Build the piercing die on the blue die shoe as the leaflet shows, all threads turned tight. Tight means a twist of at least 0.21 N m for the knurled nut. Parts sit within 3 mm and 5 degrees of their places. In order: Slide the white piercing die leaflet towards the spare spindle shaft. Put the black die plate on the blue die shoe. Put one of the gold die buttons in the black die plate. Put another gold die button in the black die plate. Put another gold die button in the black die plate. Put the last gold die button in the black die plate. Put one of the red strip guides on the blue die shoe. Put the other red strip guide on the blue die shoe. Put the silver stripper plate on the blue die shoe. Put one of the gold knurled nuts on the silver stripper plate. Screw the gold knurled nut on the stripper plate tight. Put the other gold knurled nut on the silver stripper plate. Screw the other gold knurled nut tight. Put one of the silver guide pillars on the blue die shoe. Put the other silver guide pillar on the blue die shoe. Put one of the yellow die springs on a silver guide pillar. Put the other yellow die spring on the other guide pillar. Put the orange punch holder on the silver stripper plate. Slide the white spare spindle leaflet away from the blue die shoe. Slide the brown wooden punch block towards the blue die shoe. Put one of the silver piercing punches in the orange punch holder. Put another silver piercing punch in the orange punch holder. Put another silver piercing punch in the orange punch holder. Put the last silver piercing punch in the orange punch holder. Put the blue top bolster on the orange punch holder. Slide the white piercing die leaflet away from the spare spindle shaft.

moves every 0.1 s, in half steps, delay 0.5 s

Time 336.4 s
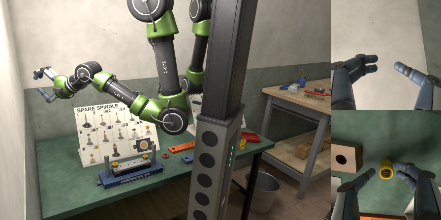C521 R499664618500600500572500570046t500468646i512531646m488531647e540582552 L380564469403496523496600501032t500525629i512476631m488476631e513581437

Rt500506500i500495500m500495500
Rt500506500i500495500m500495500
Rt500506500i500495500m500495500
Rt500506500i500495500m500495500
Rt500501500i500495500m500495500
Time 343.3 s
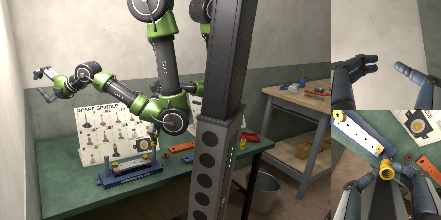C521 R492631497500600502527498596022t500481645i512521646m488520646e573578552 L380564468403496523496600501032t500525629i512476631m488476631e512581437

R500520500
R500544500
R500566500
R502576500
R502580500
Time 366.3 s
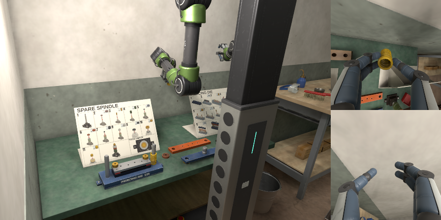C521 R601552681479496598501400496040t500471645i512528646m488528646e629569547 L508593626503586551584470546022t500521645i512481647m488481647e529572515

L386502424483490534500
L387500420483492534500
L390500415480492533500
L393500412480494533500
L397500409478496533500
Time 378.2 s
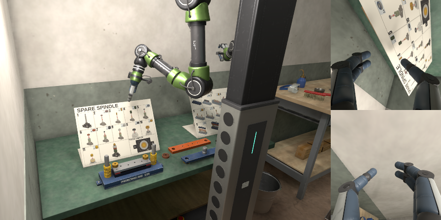C521 R601552681479496598501400496040t500471645i512528646m488528646e629569547 L458599558471590534491533406067t500543646i512459647m488459647e541571507

L606546574517498482500
L612558556512494477500
L613566539509492474500
L615572523502488471500
L614578507498486470500
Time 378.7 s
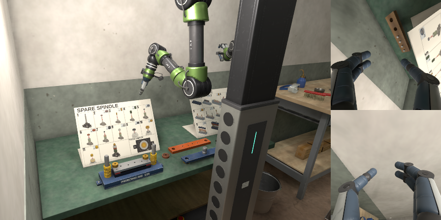C521 R601552681479496598501400496040t500471645i512528646m488528646e629569547 L473597582470582548483545412067t500543646i512459647m488459647e538571502

L613582492494484471500
L608586479490484471500
L603586466484482473500
L599586455480480472500
L594584443476478474500
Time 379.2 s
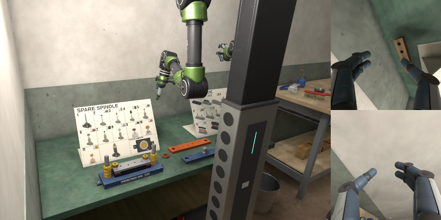C521 R601552681479496598501400496040t500471645i512528646m488528646e629569547 L496609594479582553494553416067t500543646i512459647m488459647e534570498

L590584434475478477500
L584582423471478480500
L578580416469476480500
L571578409466476483500
L566578404464476485500
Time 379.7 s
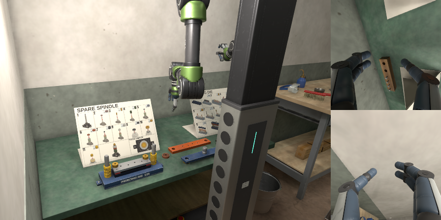C521 R601552681479496598501400496040t500471645i512528646m488528646e629569547 L518626589489589544515545412067t500543646i512459647m488459647e530569494

L557578402463478489500
L549576404465478491500
L535570423472484494500
L522562448483488495500
L511542473491494498500
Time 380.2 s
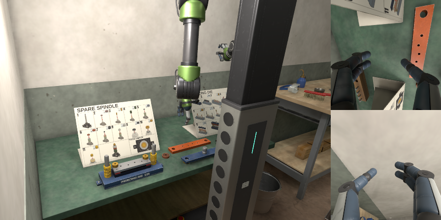C521 R601552681479496598501400496040t500471645i512528646m488528646e629569547 L535643573496597524535524409067t500543646i512459647m488459647e527569491

hold
hold
hold
hold
hold
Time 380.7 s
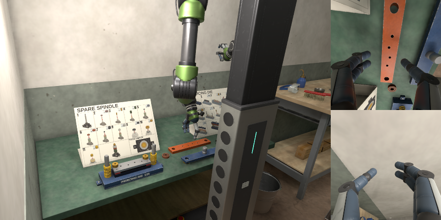C521 R601552681479496598501400496040t500471645i512528646m488528646e629569547 L544658556499600502548502412067t500543646i512459647m488459647e524569491

hold
L500500500
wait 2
L498522498
L498542498498500500500
L498558498
L500558498
L500548498
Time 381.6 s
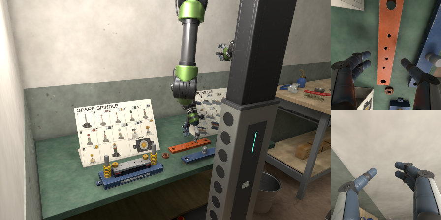C521 R601552681479496598501400496040t500471645i512528646m488528646e629569547 L545661554500600500549500413067t500543646i512459647m488459647e524569492

L500536500
L500520498
L500510498
hold
Li500499500
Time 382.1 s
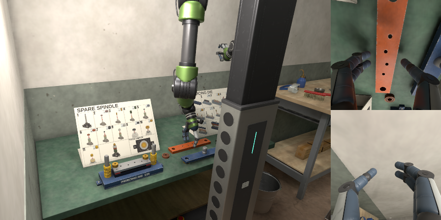C521 R601552681479496598501400496040t500471645i512528646m488528646e629569547 L544670554500600499549499413067t500543646i512459647m488459647e525570496

hold
Lt500495500i500505500m500505500
hold
Lt500495500
Lt500495500i500505500m500505500
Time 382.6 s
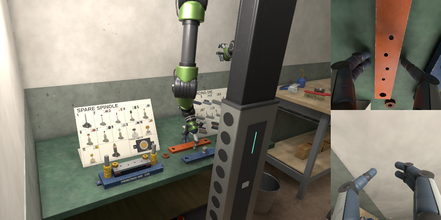C521 R601552681479495598501400496040t500471645i512528646m488528646e629569547 L544673554500600500549500413067t500543646i512459647m488458647e525570498

Lt500495500i500505500m500505500
Lt500495500i500505500m500505500
Lt500495500i500505500m500505500
Lt500500499i500505500m500505500
Lt500501500i500505500m500505500
Li500505500m500505500
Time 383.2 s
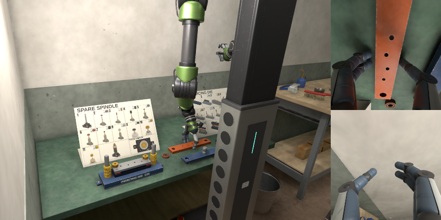C521 R601552681479496598501400496040t500471645i512528646m488528646e629569547 L544673554500600500549500413058t500537646i512462647m488462647e525570498

Li500505500m500505500
Li500505500m500505500
Li500505500m500501500
Lt500499500i500501500
Lt500487497i500509498m500510498
Lt500475493i500518495m500518495
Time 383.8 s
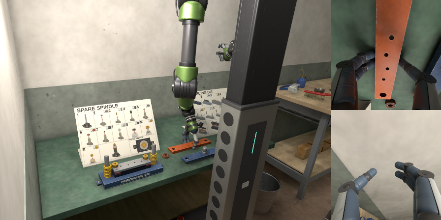C521 R601552681479496598501400496040t500471645i512528646m488528646e629569547 L544673554500600500549500413049t500536646i512469647m488470647e525570498

Lt500468489i500525492m500525492
Lt500470489
Lt500470489i500525492m500526492
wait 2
L500496498
L500492498
L500486498
L500482498
L502478500
L502476502
L502474502
L502464500
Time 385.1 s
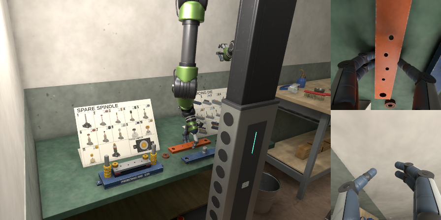C521 R601552681479496598501400496040t500471645i512528646m488528646e629569547 L544673554500600500549500413043t500532645i512472646m488472646e525570498

L502458498500502500500
L499452494502506500500
L493452487504514501500
L489454478506522501500
L486456470508530500500
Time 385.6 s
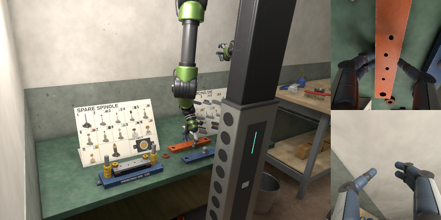C521 R601552681479495598501400496040t500471645i512528646m488528646e629569547 L544671554500600500549500413043t500532645i512472647m488472647e525570497

L483458469508534500500
L483462467509538502500
L481464469509538502500
L482464471509538502500
L482464473506538501500
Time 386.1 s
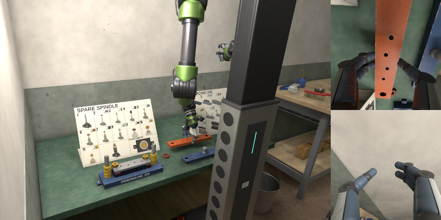C521 R601552681479496598501400496040t500471645i512528646m488528646e629569547 L543663552500600502541502409043t500532645i512472647m488472647e524569492

L482464473506538501500
L482464473504538501500
L482464475505540503500
L481464477505540503500
L481462479504540501500
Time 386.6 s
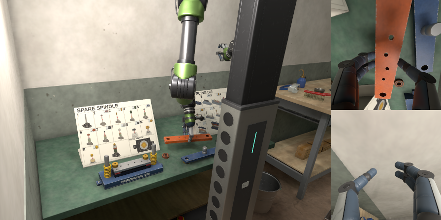C521 R601552681479495598501400496040t500471645i512528646m488528646e629569547 L539657546501600508516508402043t500533645i512472647m488472647e522565482

L481460479502538502500
L482458481502538502500
L482458483502538502500
L483458485500538502500
L483458487501538504500
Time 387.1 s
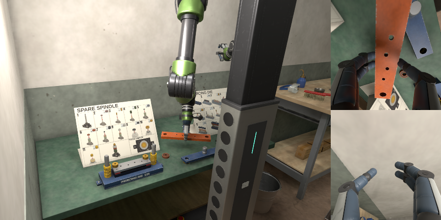C521 R601552681479495598501400496040t500471645i512528646m488528646e629569547 L535651541503599512487512402043t500533645i512472647m488472647e519562475

L481456490501540504500
L480454492499540504500
L480452494498540502500
L481450496497538503500
L482448500497538505500
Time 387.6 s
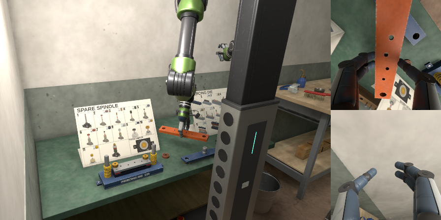C521 R601552681479495598501400496040t500471645i512528646m488528646e629569547 L531645538506599512461513409043t500533645i512472647m488472647e518558468

L481446508497538505500
L479442515499538504500
L476440521497538505500
L474434530497538507500
L471428539497538507500
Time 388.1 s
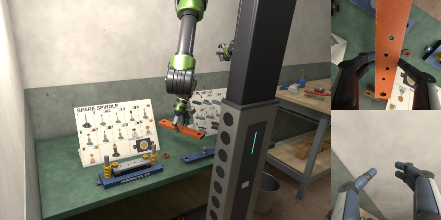C521 R601552681479495598501400496040t500471645i512528646m488528646e629569547 L526637537507599509436512424043t500533645i512472647m488472647e517555464

L466422550498536509500
L460418560498532509500
L450418564498524511500
L442420563498518511500
L433424559500510510500t500471490i500526491m500526490
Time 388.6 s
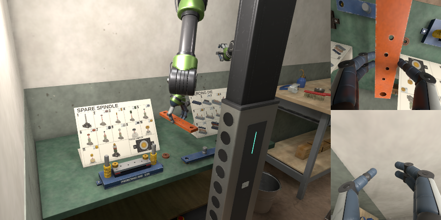C521 R601552681479495598501400496040t500471645i512528646m488528646e629569547 L522626541506600505417508444043t500533645i512472647m488472647e519555463

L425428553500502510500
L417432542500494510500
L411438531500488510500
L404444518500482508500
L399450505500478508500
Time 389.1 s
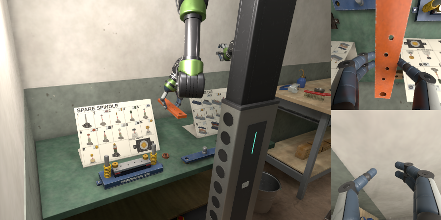C521 R601552681479496598501400496040t500471645i512528646m488528646e629569547 L512612553502600503408503461043t500532645i512472647m488472647e528560471

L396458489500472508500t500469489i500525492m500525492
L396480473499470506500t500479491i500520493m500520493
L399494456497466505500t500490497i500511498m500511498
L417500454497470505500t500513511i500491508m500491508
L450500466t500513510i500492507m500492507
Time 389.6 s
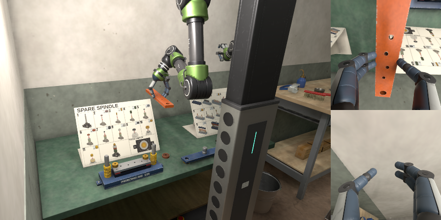C521 R601552681479496598501400496040t500471645i512528646m488528646e629569547 L494600561496600503410498456043t500532645i512472647m488472647e537567487

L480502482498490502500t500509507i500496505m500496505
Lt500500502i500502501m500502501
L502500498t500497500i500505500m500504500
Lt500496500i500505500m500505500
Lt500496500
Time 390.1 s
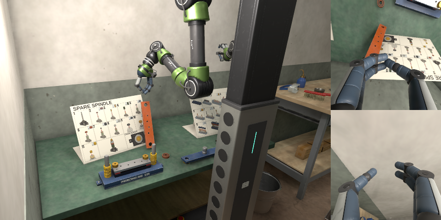C521 R601552681479496598501400496040t500471645i512528646m488528646e629569547 L473596556492600501422494438000t500509641i512493644m488493644e540570501

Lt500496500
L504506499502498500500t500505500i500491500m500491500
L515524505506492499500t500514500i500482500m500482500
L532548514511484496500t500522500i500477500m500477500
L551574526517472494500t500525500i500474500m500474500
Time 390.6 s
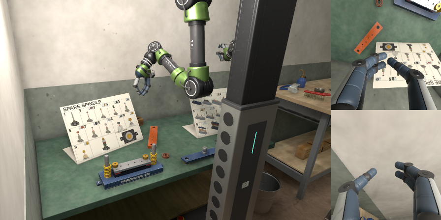C521 R601552681479496598501400496040t500471645i512528646m488528646e629569547 L472596554491600500424493436000t500511645i512494647m488494647e540570502

L563592538523462493500t500521500i500478500m500478500
L573600546529454490500
L578600549530448489500
L581594552532444487500
L581586554530440486500
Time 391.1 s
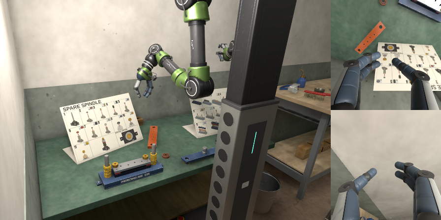C521 R601552681479496598501400496040t500471645i512528646m488528646e629569547 L474601556493600503427497431032t500526646i512477647m488476647e541570500

L580576557527436484500
L580566557524434480500
L579556555520434479500
L581548552515434476500
L582538550511434475500
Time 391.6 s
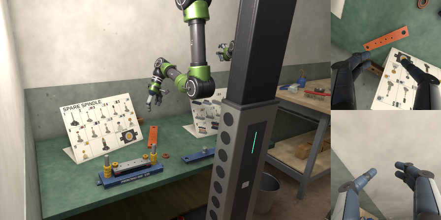C521 R601552681479496598501400496040t500471645i512528646m488528646e629569547 L490621566495598521455516412067t500543645i512459647m488459647e540569494

L579530547505438474500
L569520536501448477500
L554514525498460482500
L534506515499476488500
hold
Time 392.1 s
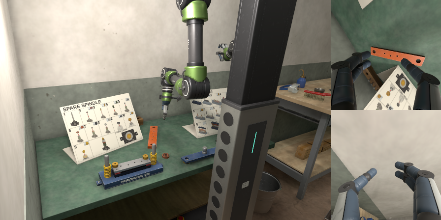C521 R601552681479496598501400496040t500471645i512528646m488528646e629569547 L506634578494594532502533406067t500543645i512459647m488459647e536569494

hold
hold
hold
B500501500
B499506499
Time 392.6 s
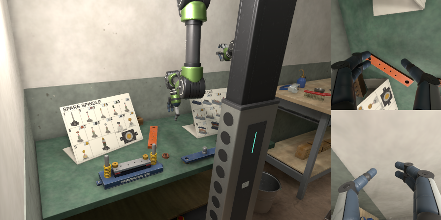C521 R601552681479496598501400496040t500471645i512528646m488528646e629569547 L518638584496595531535530412067t500543645i512459647m488459647e532570498

B496514497
B494524496
B492533495
B491541493
B489548491
B487554490
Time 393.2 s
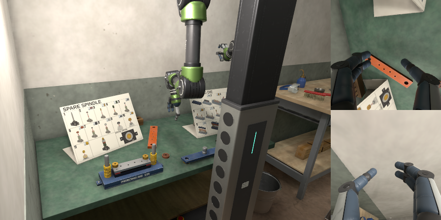C521 R601553681479496598501400496040t500471645i512528646m488528646e629569547 L518638584496595531536530412067t500543645i512459647m488459647e531570498

B486558490
B486562489
B485565488
B484567488
B484567488
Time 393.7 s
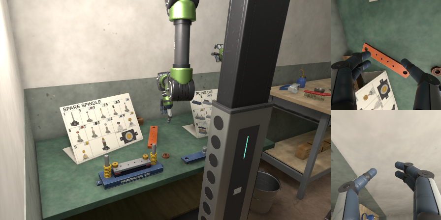C521 R590552667481495598501400496040t500471645i512528646m488528646e615569533 L505638572497595531534530411067t500543645i512459647m488459647e516570486

B485566488
B486564489
B486560490
B487555490
B489548491
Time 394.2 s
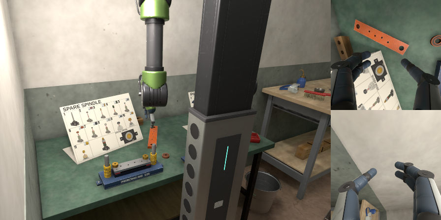C521 R570553644486496599501400496040t500471645i512528646m488528646e589569509 L481638553498595531530530410067t500543645i512459647m488459647e489570466

B490541493
B492534494
B494526495
B496517497
B498508499
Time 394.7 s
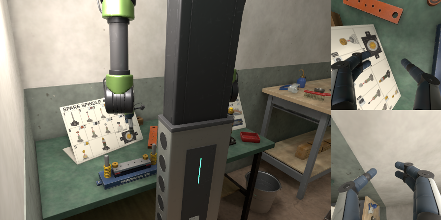C521 R549552621490495599500400495040t500471645i512528646m488528646e563569486 L456638534500595532527530409067t500543645i512459647m488459647e461570447

hold
hold
hold
hold
hold
